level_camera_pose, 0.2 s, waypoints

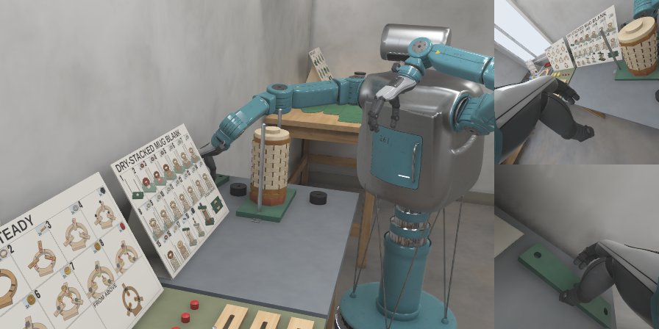R -128 609 1659, 0 100 0, -90 0 44, 63, tips 15 8 125, 21 86 125, 4 86 125. L 392 346 1438, -1 100 0, 81 1 58, 63, tips 15 -8 124, 21 -86 126, 5 -86 126. Base. Camera 652, 1 31 95, 100 -4 0
R468652665500600500410500544063t500500500i500500500m500500500 L598586610499600500581501558063t500500500i500500500m500500500 B500500500

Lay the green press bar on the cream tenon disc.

Rt500501500i500499500 L607587605500600500578500562063t500501500 B500501500
